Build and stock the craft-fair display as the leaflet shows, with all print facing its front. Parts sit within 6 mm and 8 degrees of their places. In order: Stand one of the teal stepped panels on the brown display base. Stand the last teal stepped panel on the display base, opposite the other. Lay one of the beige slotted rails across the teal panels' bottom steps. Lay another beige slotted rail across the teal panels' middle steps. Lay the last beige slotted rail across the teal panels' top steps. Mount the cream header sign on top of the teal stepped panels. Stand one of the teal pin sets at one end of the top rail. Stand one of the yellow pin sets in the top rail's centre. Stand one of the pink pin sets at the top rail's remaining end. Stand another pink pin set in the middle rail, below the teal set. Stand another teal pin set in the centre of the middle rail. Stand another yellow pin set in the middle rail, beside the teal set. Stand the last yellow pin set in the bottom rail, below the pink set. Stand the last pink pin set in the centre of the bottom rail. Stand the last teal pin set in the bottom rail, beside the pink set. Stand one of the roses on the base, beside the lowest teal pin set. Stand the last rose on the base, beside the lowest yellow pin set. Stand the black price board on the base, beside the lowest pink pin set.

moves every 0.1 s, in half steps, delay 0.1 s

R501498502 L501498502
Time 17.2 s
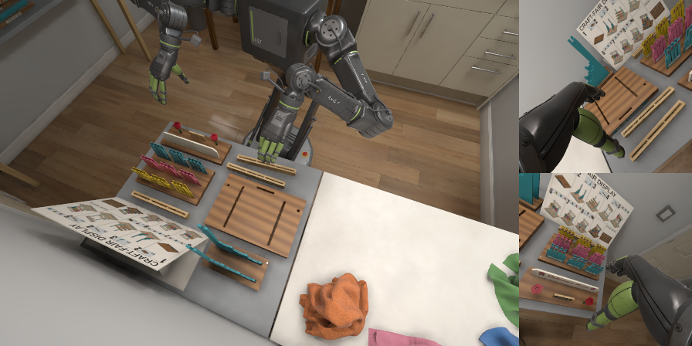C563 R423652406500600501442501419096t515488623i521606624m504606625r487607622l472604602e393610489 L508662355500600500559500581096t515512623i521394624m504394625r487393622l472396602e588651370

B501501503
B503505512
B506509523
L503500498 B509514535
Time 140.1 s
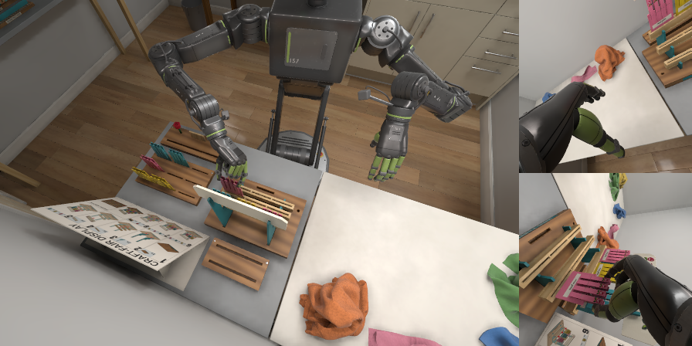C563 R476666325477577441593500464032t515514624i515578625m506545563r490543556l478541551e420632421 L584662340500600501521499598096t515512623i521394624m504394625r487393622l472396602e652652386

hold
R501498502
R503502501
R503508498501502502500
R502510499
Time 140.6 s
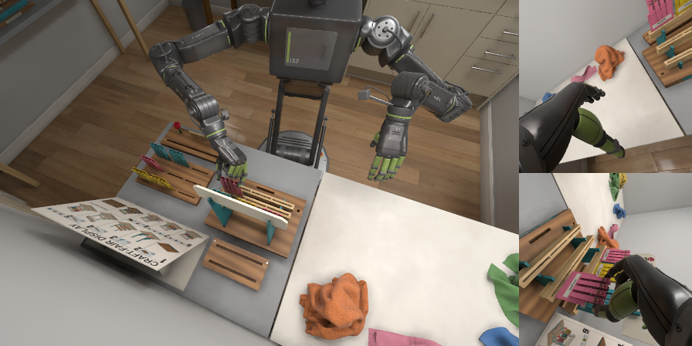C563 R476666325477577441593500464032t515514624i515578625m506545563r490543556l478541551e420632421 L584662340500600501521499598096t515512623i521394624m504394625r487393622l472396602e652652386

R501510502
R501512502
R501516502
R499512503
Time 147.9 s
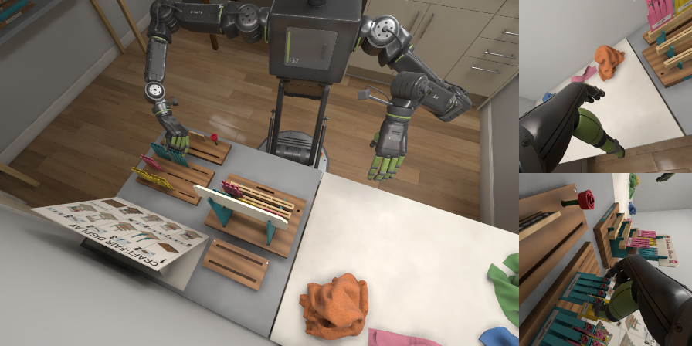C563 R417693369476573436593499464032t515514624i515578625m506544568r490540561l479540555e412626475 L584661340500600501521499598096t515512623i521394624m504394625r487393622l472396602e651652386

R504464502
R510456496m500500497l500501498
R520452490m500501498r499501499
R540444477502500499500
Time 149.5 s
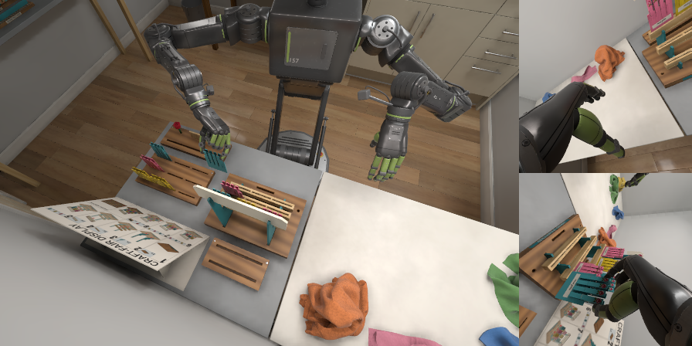C563 R465656343475575438593500463032t515514624i515578625m507545562r490542556l478542551e412630441 L584662340500600501521499598096t515512623i521394624m504394625r487393622l472396602e652652386

R585496447502500499500
R583508444502500499500
R575516439502500499500
R560526437
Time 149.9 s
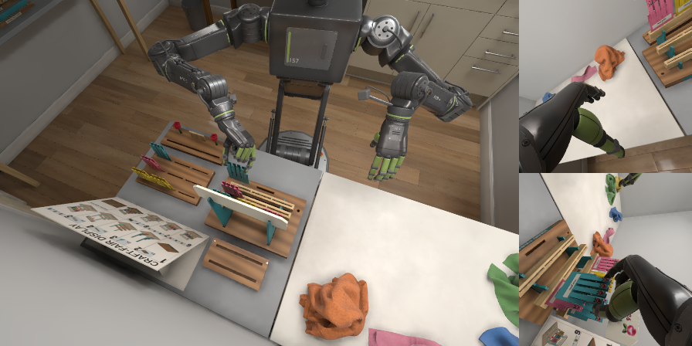C563 R484656331476576440593500463032t515514624i515578625m507545562r490542556l478542551e421631420 L584662340500600501521499598096t515512623i521394624m504394625r487393622l472396602e652651386

R545532439502500499500e546510441
R525534461
R507528484
R499518498
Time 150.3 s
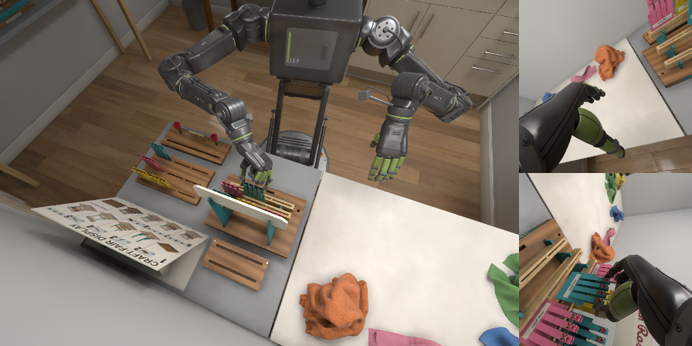C563 R494662319476577441593501463032t515514624i515578625m507545562r490542556l478542551e430634407 L584662340500600501521499598096t515512623i521394624m504394625r487393622l472396602e652652386

hold
hold
hold
hold
hold
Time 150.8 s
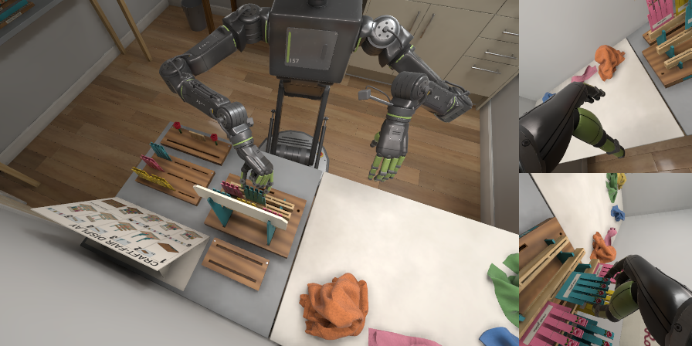C563 R495665318476577441593500463032t515514624i515578625m507545562r490542556l478542551e431635407 L584662340500600501521499598096t515512623i521394624m504394625r487393622l472396602e652652386

R495498503
hold
R498498504
hold
hold
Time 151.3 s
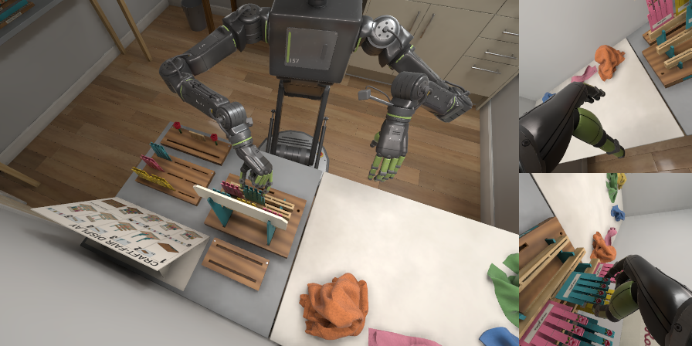C563 R494666318476577441593500463032t515514624i515578625m507545562r490542556l478542551e430635407 L584662340500600501521499598096t515512623i521394624m504394625r487393622l472396602e652652386

R501504502
R500510500
R500512500
R499510503
R500514504t502514498r500501499
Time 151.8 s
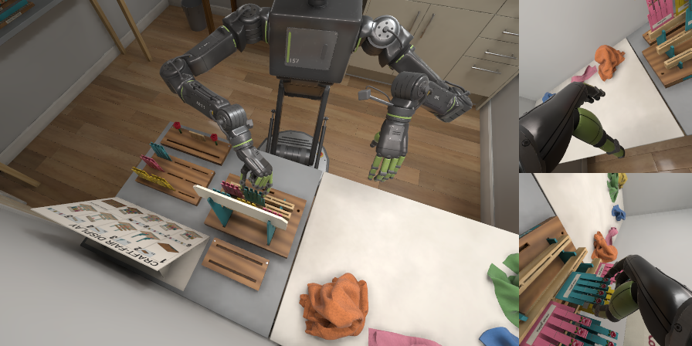C563 R494668317476577441593500463032t515514624i515578625m507545562r490542556l478542551e431636407 L584662340500600501521499598096t515512623i521394624m504394625r487393622l472396602e652652386

R499516503
hold
R499500503
hold
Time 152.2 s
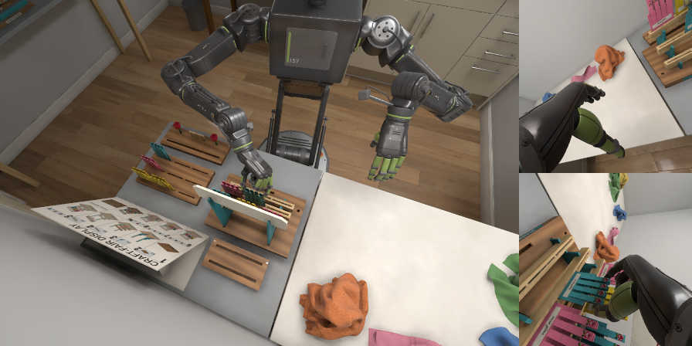C563 R494671317476577441593500463032t516514624i515578625m507545562r490543556l478542551e431638407 L584662340500600501521499598096t515512623i521394624m504394625r487393622l472396602e652652386

hold
R498498501502500499500t500510499i501490499
Rt500503500i500496500
R499498503500500500500t500499500i500501500
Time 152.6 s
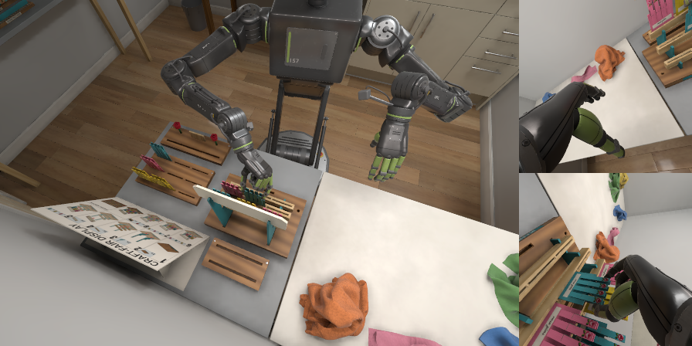C563 R494671317476577441593500463033t515514624i515579625m507545562r490543556l478542551e431638407 L584662340500600501521499598096t515512623i521394624m504394625r487393622l472396602e652652386

Rt500497500i500503500
Rt500495500i500505500
Rt500495500i500505500m500499505r500498504l500500503
Rt500497500m500499506l500499503
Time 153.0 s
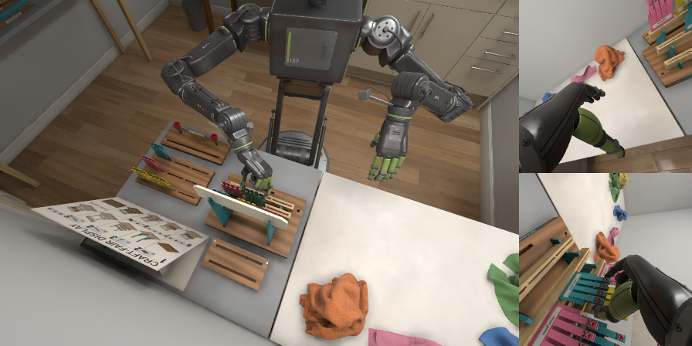C563 R494671318476577441593500463039t515510624i515583625m507545562r490543556l478542551e431638407 L584662340500600501521499598096t515512623i521394624m504394625r487393622l472396602e652652386

Rm500500506r500498507l501498506
Rt500501500m500500506l500499503
Rm500500506r500500504l500500503
Rr500500502l500500502
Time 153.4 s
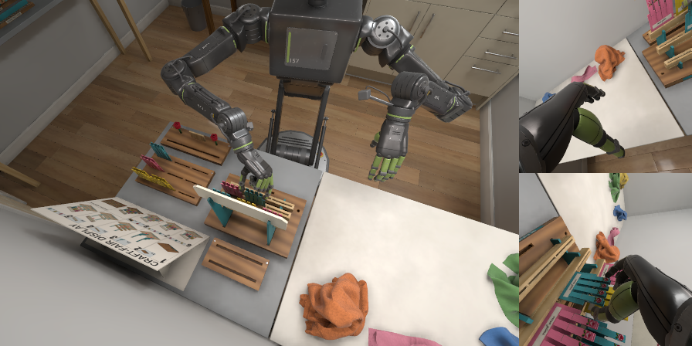C563 R494671318476577441593500463041t515508624i514585625m507544570r490540563l478540556e431638407 L584662340500600501521499598096t515512623i521394624m504394625r487393622l472396602e652652386

Rr500500502
Rr500500502
R499494503l500500501
R499474503
R495452503t500497500i501503500
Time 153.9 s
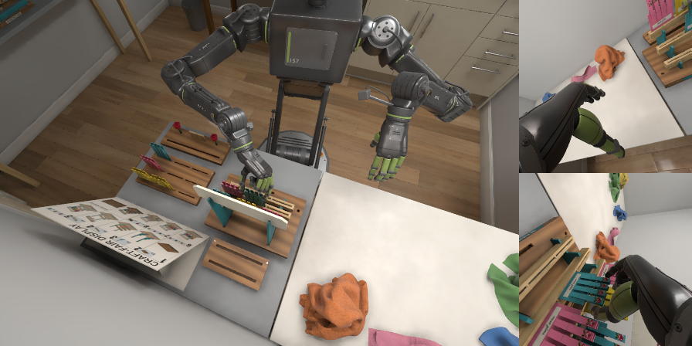C563 R494670318476577441593500463040t515509624i514585625m506544574r490541565l478540558e431638407 L584662340500600501521499598096t515512623i521394624m504394625r487393622l472396602e652652386

R472446508l501499501
R444452516
R418472523
R399490527e456492562
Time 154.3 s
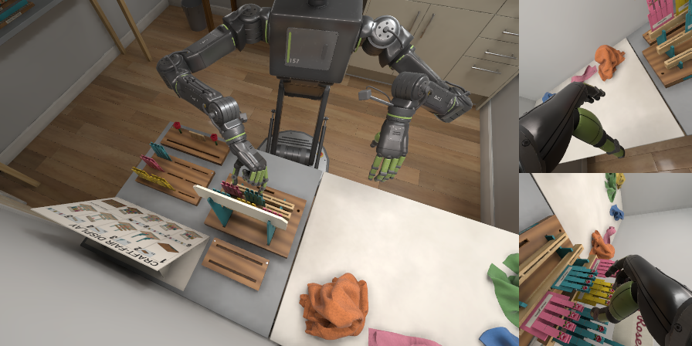C563 R488660319476577441593501463044t515507624i515588625m506544574r490541566l479539560e427633410 L584662340500600501521499598096t515512623i521394624m504394625r487393622l472396602e652652386

R392506531e458498569
R395512532e464502567
R397518531e468506569
R397520531498500501500e475508562
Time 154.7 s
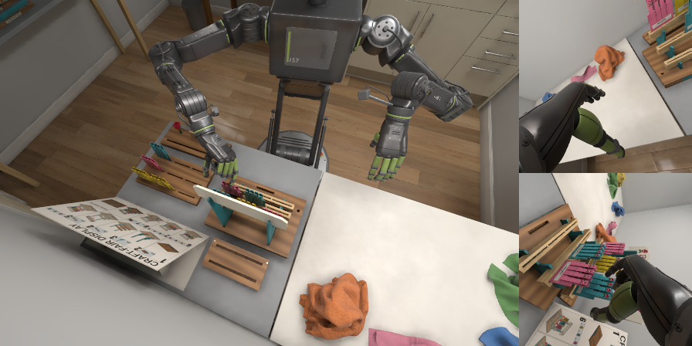C563 R466661325477577441593500463044t515506624i515588625m506544574r490541566l479539560e418633425 L584662340500600501521499598096t515512623i521394624m504394625r487393622l472396602e652651386

R399526530e479504560
R401528531
R401532531
R401534531
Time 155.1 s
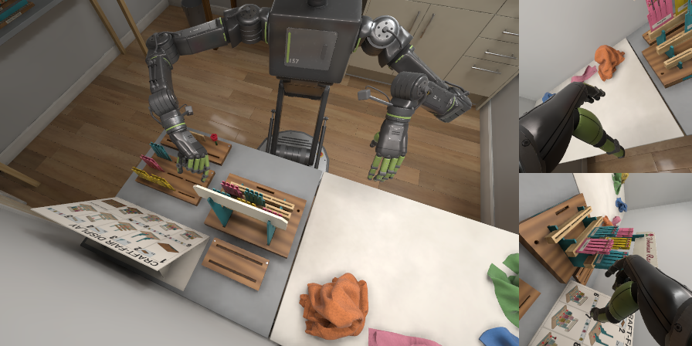C563 R443667332477577440593500463044t515506624i515588625m506544574r490541566l479539560e413634439 L584662340500600501521499598096t515512623i521394624m504394625r487393622l472396602e652652386

R403540530
R406544527
R410550525
R416554524
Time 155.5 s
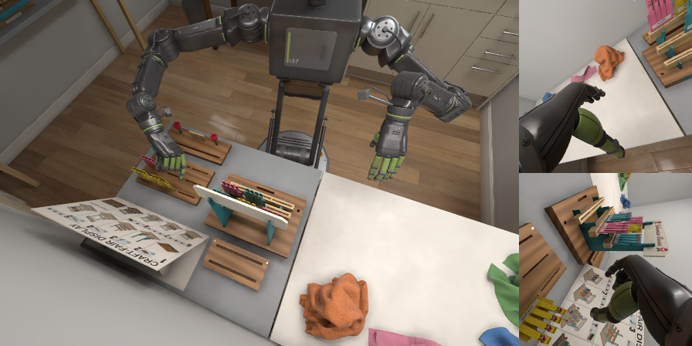C563 R424674337477577441593499463044t515506624i515588625m506544574r490541566l479539560e412636447 L584661340500600500521500598096t515512623i521394624m504394625r487393622l472396602e652652385

R434546519
R457534515
R479516508
hold
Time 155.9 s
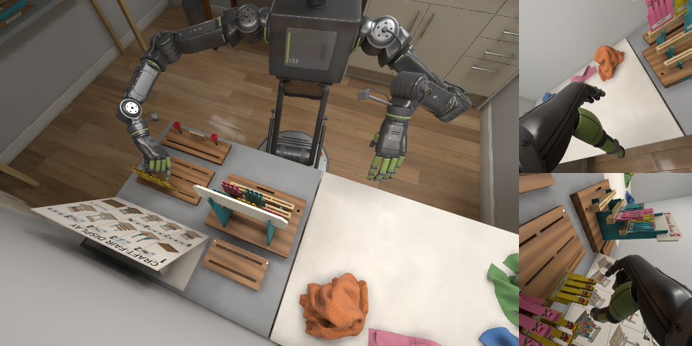C563 R406686342477577440593499464044t515506624i515588625m506544574r490541566l479539560e412639448 L584661340500600501521499598096t515512623i521394624m504394625r487393622l472396602e651652385

hold
hold
hold
hold
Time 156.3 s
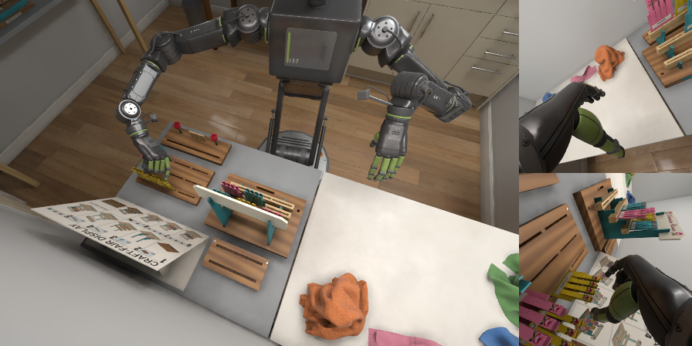C563 R405687342477577440593500463044t515506624i515588625m506544574r490541566l479539560e412640448 L584661340500600501521499598096t515512623i521394624m504394625r487393622l472396602e651652385

R503496501
R504496500
hold
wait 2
R501512502
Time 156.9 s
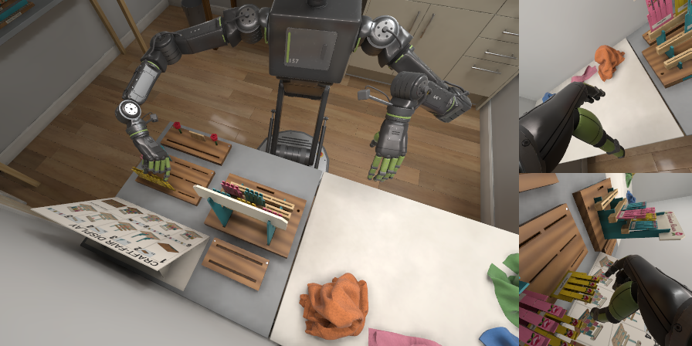C563 R406687342477577440593500463044t515506624i515588625m506544574r490541566l479539560e412640448 L584661340500600501521499598096t515512623i521394624m504394625r487393622l472396602e651652385

R501526502501500502500e502502496
R501528502
R501522502
R502514503
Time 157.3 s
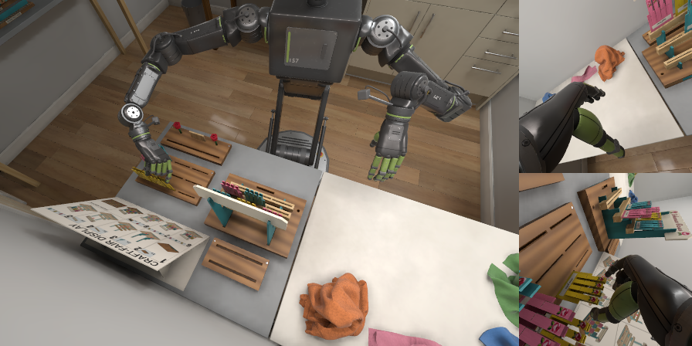C563 R406691342476577441593501464044t515506624i515588625m506544574r490541566l479539560e412640447 L584661340500600501521499598096t515512623i521394624m504394625r487393622l472396602e652651386

hold
hold
Rt500505500i500495500
hold
Rt500505500i500495500
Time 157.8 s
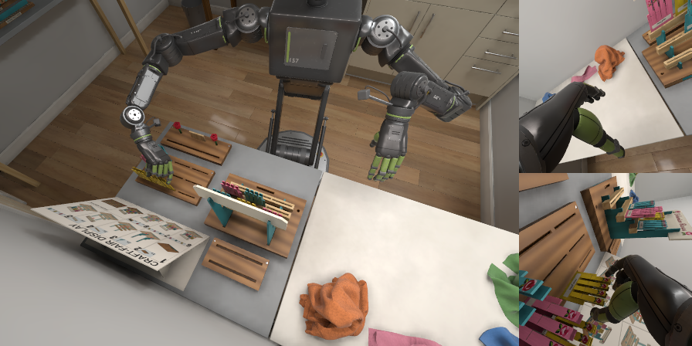C563 R406693342476577441593500463044t515507624i515587625m506544574r490541566l479539560e412641447 L584661340500600501521499598096t515512623i521394624m504394625r487393622l472396602e652652386

Rt500504500i500495500
Rt500504500i500495500
Ri500495500
Rt500499500i499500500
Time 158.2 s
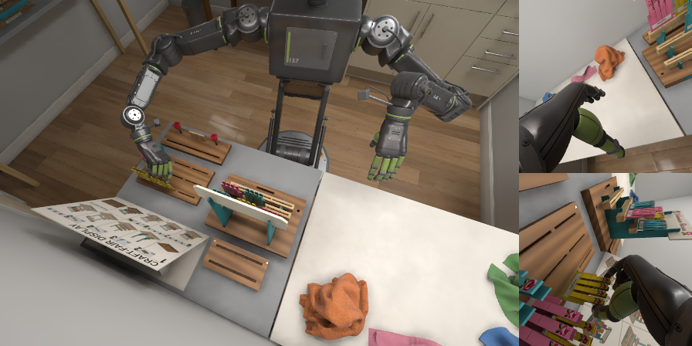C563 R406693342476577441593500463035t515512624i515581625m506544574r490541566l479539560e412641447 L584661340500600501521499598096t515512623i521394624m504394625r487393622l472396602e652652386

Rt500504500i500495500l500500499
Rt501510499i501491499m500500497r500500497l500500498
Rt501514499i501487499l501500497
Rm500500497r500500497
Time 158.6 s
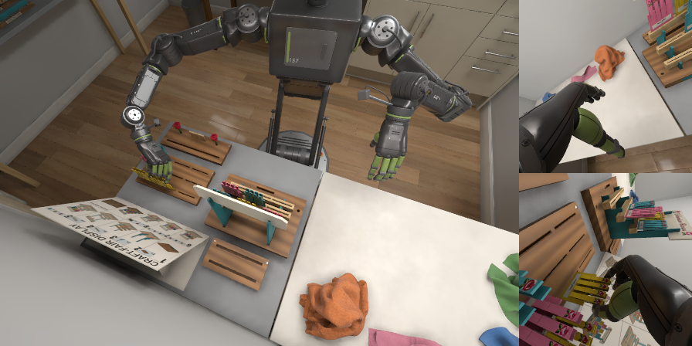C563 R406693342476577441593500464033t515513624i515579625m506544572r490541564l479539558e412641447 L584661340500600501521499598096t515512623i521394624m504394625r487393622l472396602e652652386

Rt501514498i501486498m500500497r500500497l501501497
Rm500500497r500500497
Rm500500497l500500498
Rt500514498m500500497r500500497l500500498
R501494502
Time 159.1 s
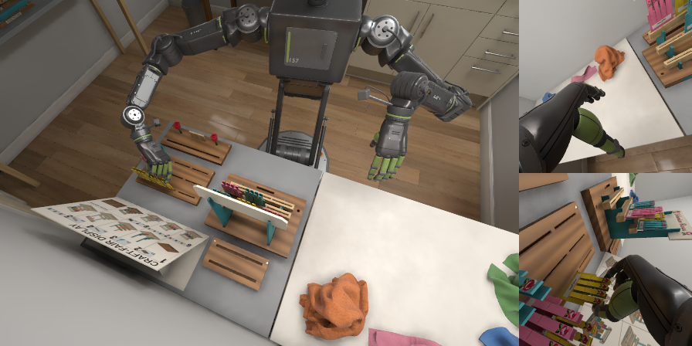C563 R406693342476577441593501464032t515514624i515578626m507544568r490540560l479540555e412641447 L584661340500600501521499598096t515512623i521394624m504394625r487393622l472396602e652652386

R503478501m500500497r500501497l500501498
R503460501500498500500
R512452500501498497500
R525450499503496493500m500501498r499501499l500501499
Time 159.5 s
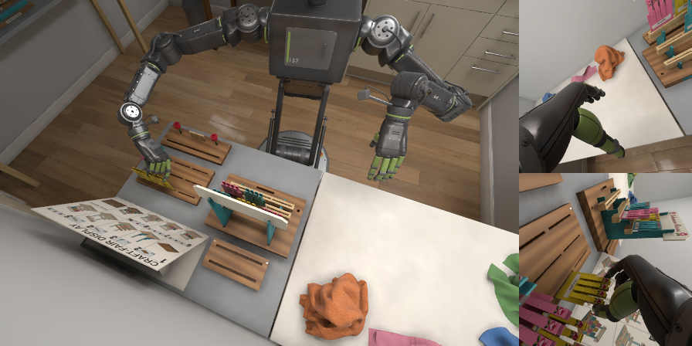C563 R406689342477577441593500464032t515514624i515578625m507544565r491541558l479540552e412640448 L584661340500600501521499598096t515512623i521394624m504394625r487393622l472396602e652652386

R554446497502496492500
R583446498501498494500
R598448498502498496500r500501499l500501499
R602452498e498480497
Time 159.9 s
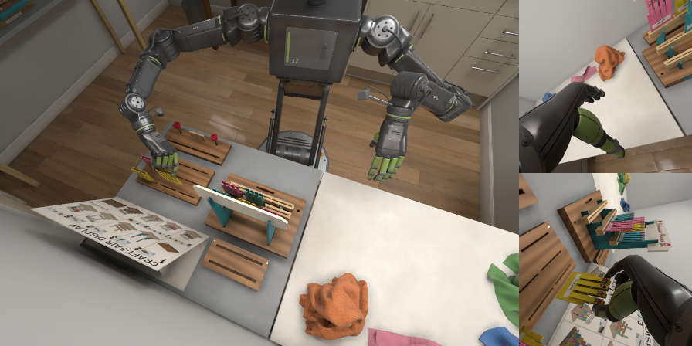C563 R420677341482579442594497466032t515514624i515578625m507545563r490542557l478541552e411637449 L584661340500600501521499598096t515512623i521394624m504394625r487393622l472396602e652652386

R603456495502498499500
R603458495
R603460492
R604460490502498499500
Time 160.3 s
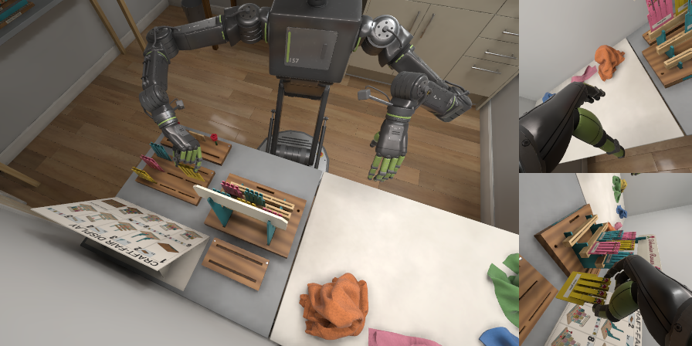C563 R442668340483580443594497467032t515514624i515578625m507545563r490543556l478542551e411633447 L584662340500600501521499598096t515512623i521394624m504394625r487393622l472396602e652652386

R603462488
R604464485
R604466482502500499500
R605468480e527488427
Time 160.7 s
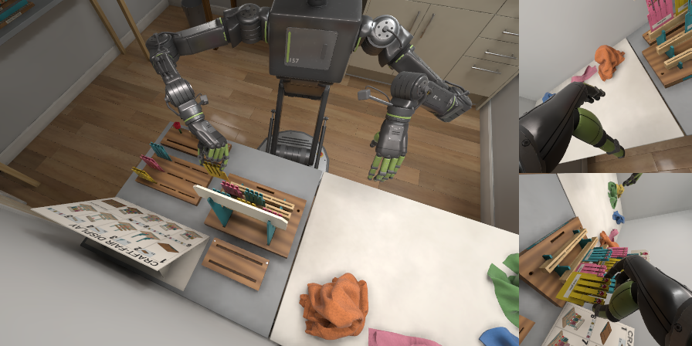C563 R465660336483581443595497468032t515514624i515578626m507545563r490543556l478542551e414633436 L584662340500600501521499598096t515512623i521394624m504394625r487393622l472396602e652652386

R605472475501500502500e535482420
R602476472501500502500
R601484466
R599488458501500502500
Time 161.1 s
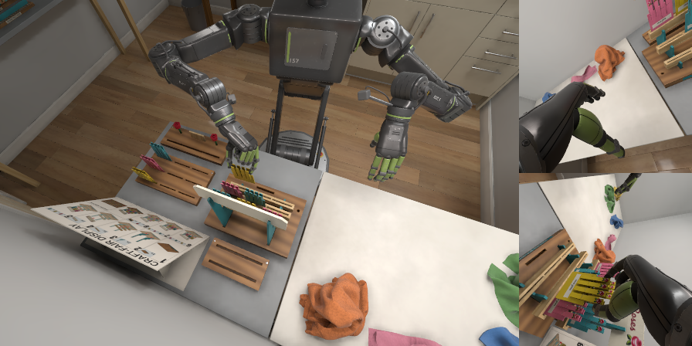C563 R488655330482581444595498468032t515514624i515578626m507545563r490543556l478542551e421630419 L584662340500600501521499598096t515512623i521394624m504394625r487393622l472396602e652652386

R594500451499502503500
R587512443495504503500
R569530441492504505500
R550542443492504505500e555514456
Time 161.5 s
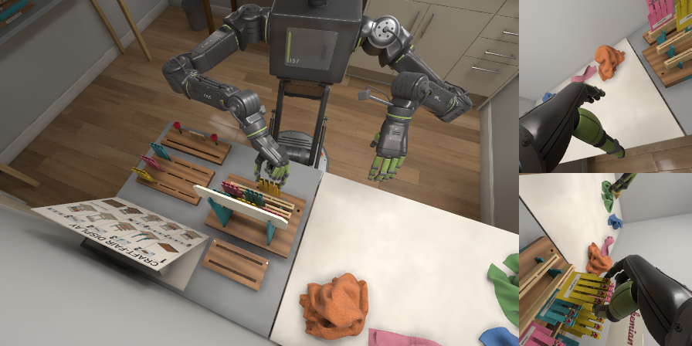C563 R506656320480581444594500466032t515514624i515578625m507545563r490543556l478542551e436629401 L584662340500600501521499598096t515512623i521394624m504394625r487393622l472396602e652652386

R525542461492504503500
R507534484
R497520499
R497504502497500499500
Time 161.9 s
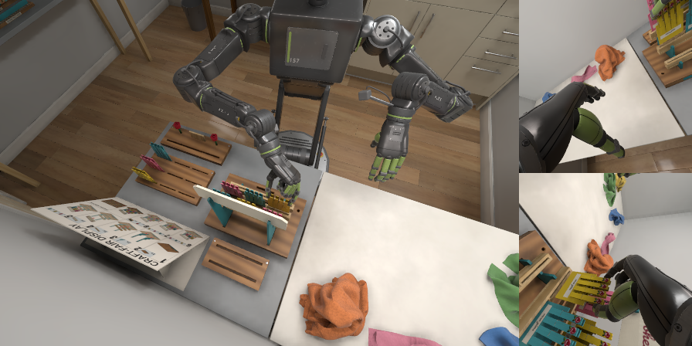C563 R514665310476577441593501464032t515514624i515578626m507545563r490543556l478542551e444633394 L584662340500600501521499598096t515512623i521394624m504394625r487393622l472396602e652651386

hold
hold
hold
hold
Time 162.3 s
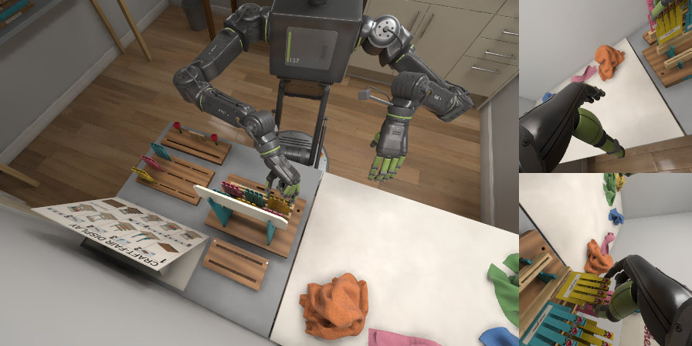C563 R513665310476577441593501464032t515514624i515578626m507545563r490543556l478542551e444634394 L584662340500600501521499598096t515512623i521394624m504394625r487393622l472396602e652651386

R495500503
R493500504
hold
hold
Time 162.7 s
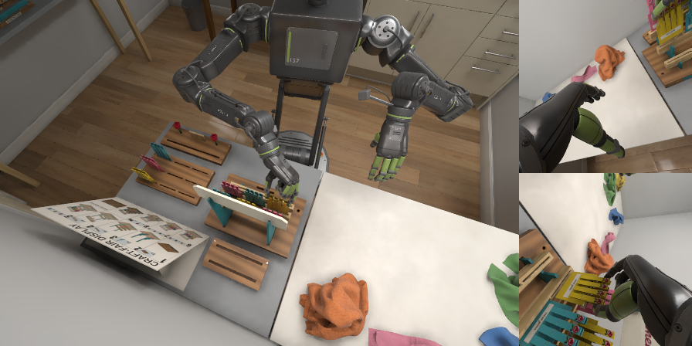C563 R513666310476577441593501464032t515514624i515578626m507545563r490543556l478542551e444634395 L584662340500600501521499598096t515512623i521394624m504394625r487393622l472396602e652651386

hold
R501502502
R501508502500502500500
R499510503
R499510503
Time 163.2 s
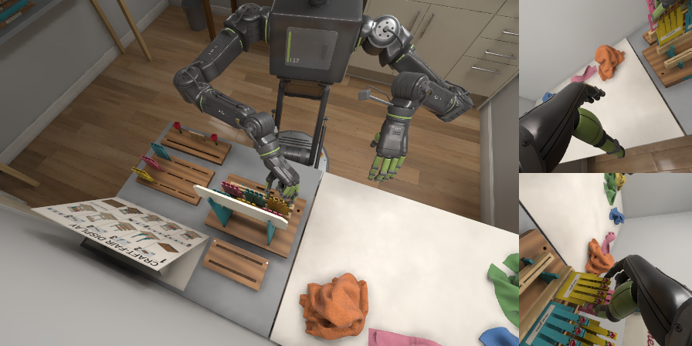C563 R513667310476577441593501463032t515514624i515578626m507545563r490543556l478542551e444634395 L584662340500600501521499598096t515512623i521394624m504394625r487393622l472396602e652651386

R499514503
R499514503
R498508504
hold
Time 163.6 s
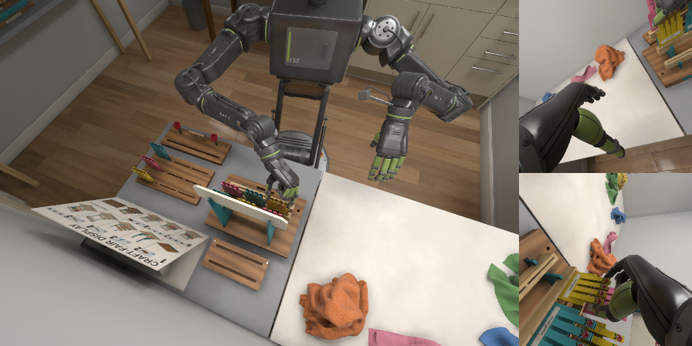C563 R513670310476577441593501463032t515514624i515578626m507545563r490543556l478542551e444636395 L584662340500600501521499598096t515512623i521394624m504394625r487393622l472396602e652651386

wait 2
R498498501t501507499i501493499
Rt500499500i500499500
Rt500498500i500502500
Rt500496500i500504500
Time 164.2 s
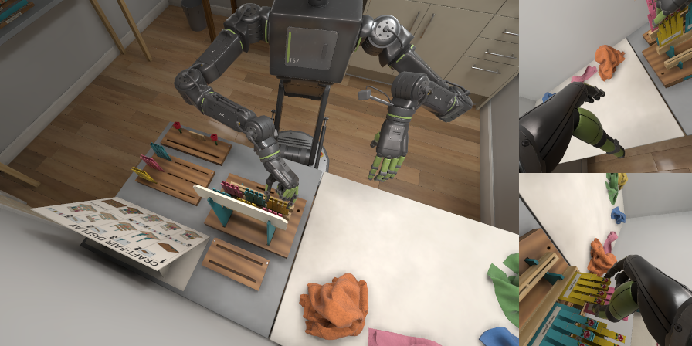C563 R513671310476577441593501463034t515512624i515579625m507545563r490543556l478542551e444637395 L584662340500600501521499598096t515512623i521394624m504394625r487393622l472396602e652651386

Rt500495500i500506500m500499503r500499502l500499501
Rt500496500m500499507r500497503l501497503
Rt500499500m500498507r500498506l500499504
Rm500499507r500499504l500499503
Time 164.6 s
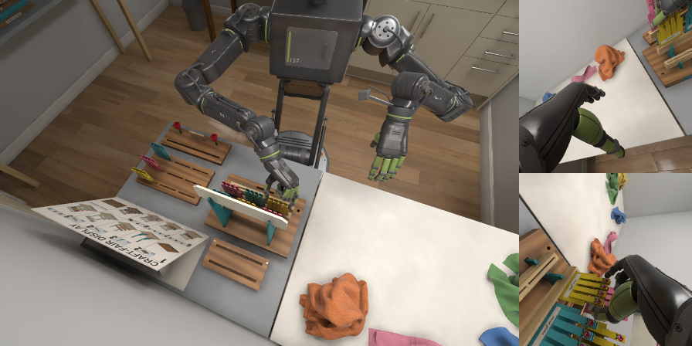C563 R513671310476577441593501463041t515508624i515585626m507544567r490541558l478540553e444637395 L584662340500600501521499598096t515512623i521394624m504394625r487393622l472396602e652651386

Rm500500505r500500503l500499506
Rr500500502
Rr500500502
Rr500500502
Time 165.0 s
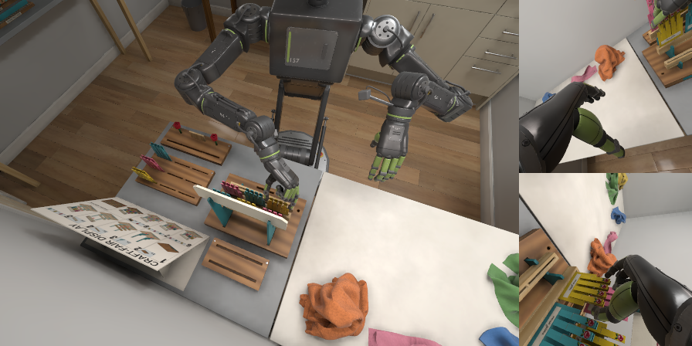C563 R513671310476577441593501463040t515509624i515585626m507543573r490540562l478539558e444637395 L584662340500600501521499598096t515512623i521394624m504394625r487393622l472396602e652651386

Rr500500502
R499484503m500500501r500500502
R499460503r500500502l501500500
R496442505
R490438506
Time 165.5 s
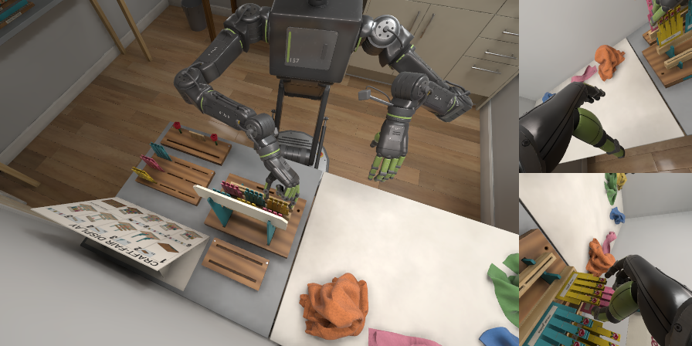C563 R513668310476577441593501463040t515509624i515585626m507543574r490540565l478539559e444635395 L584662340500600501521499598096t515512623i521394624m504394625r487393622l472396602e652651386

R465446512t500497500i500503500
R430462524
R403482534i500502500e437492553
R397496538e432498565
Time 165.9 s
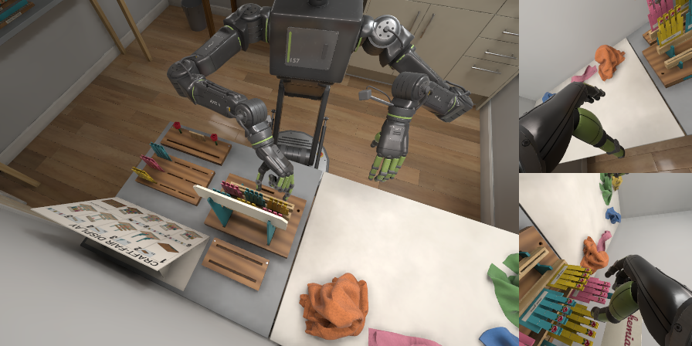C563 R505656313476577441593501463043t515507624i515587626m507543575r490540566l479539559e439630398 L585662340500600501521499598096t515512623i521394624m504394625r487393622l472396602e652651386

R397506538e437502570
R399510539
R399516539
R400516536
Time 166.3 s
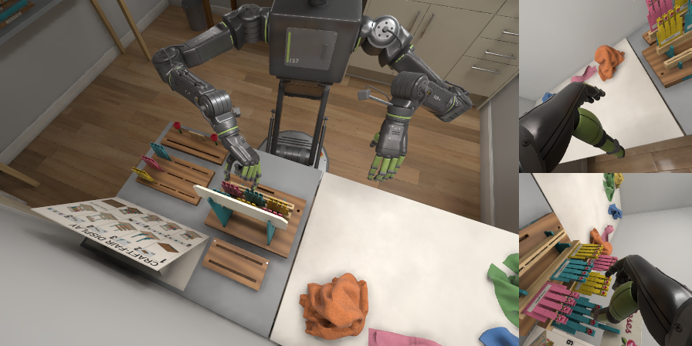C563 R485657320476577441593500463044t515506624i515588626m507543575r490540566l479539559e424630414 L584662340500600501521499598096t515512623i521394624m504394625r487393622l472396602e652652386

R400518536
R400520536
R400522536
R400522536
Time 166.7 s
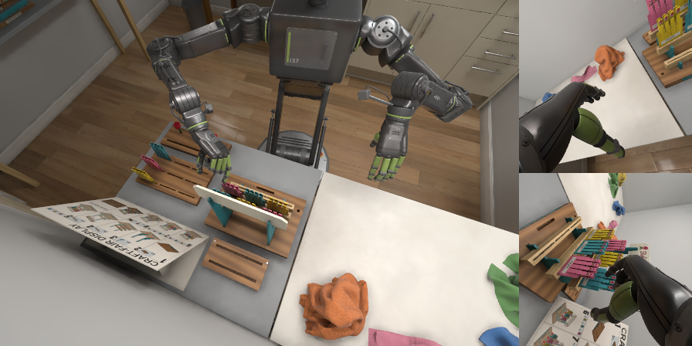C563 R461661329476577441593500463044t515506624i515588626m507543575r490540566l479539559e416632430 L584661340500600501521499598096t515512623i521394624m504394625r487393622l472396602e652652386

R403524537
R403526534e488498552
R402528532e491496546
R402528532
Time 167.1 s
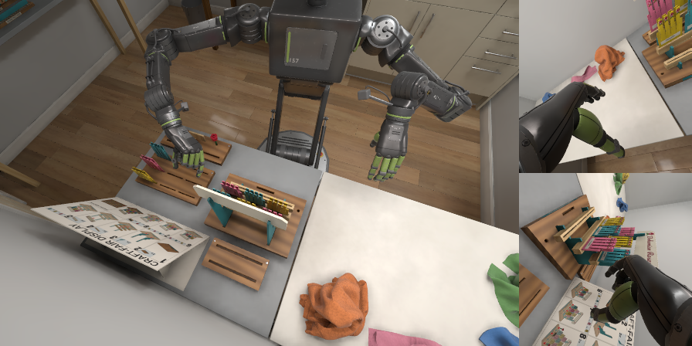C563 R441666335476577441593500463044t515506624i515588626m507543575r490540566l479539559e412633444 L584661340500600501521499598096t515512623i521394624m504394625r487393622l472396602e652651386

R404530531501498502500
R401530531
R403532530
R404534527
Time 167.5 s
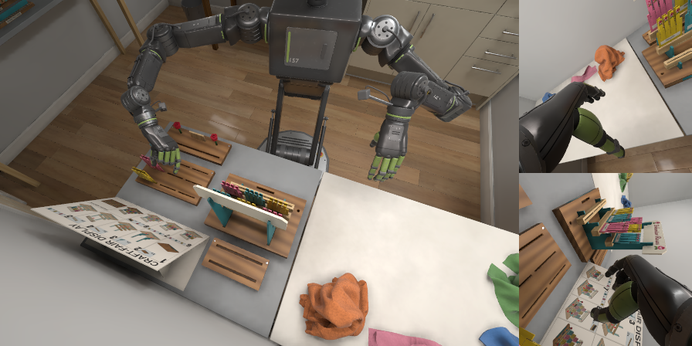C563 R416674343477577441593500464044t515506624i515588626m507543575r490540566l479539559e411634452 L584661340500600501521499598096t515512623i521394624m504394625r487393622l472396602e652652386

R405536526
R406536523
R419534517
R437526513e505508471
